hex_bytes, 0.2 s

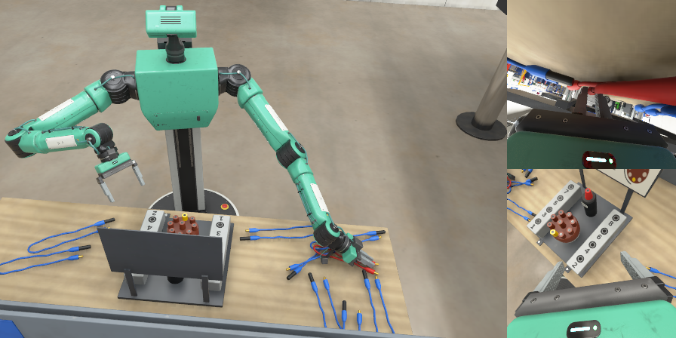R -399 990 992, 41 82 -40, -70 0 -71, 110. L 474 1202 873, 83 53 -16, 9 16 98, 15. Base. Camera 1219, 3 66 75, 100 -4 0

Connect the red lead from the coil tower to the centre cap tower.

80480880C8008008000007467C57627DD8BF7FFFFF8017FC7F7
